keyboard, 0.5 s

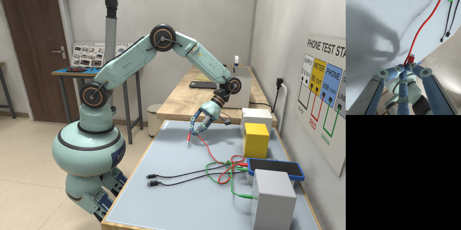R 84 439 880, -63 70 -33, -60 -71 -37, 0, tips 0 -5 148, 8 5 148, -7 4 148. Base. Camera 489, -1 38 93, 100 2 0

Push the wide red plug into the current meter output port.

> a58 f4 s59 e20
